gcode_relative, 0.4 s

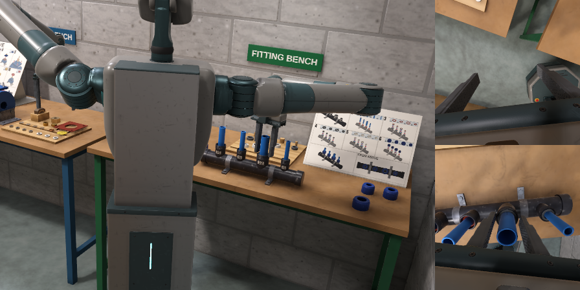R 355 -391 110, 0 0 -100, -67 -74 0, 53. L 569 448 179, 0 0 -100, 0 -100 0, 128. Base. Camera -1213 -61 717, 93 -9 -35, -6 -99 8

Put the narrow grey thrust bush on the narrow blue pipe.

T1 G91 G1 X-0.4 Y0.3 Z14.8
T2 G91 G1 X0.2 Y-0.4 Z0.0
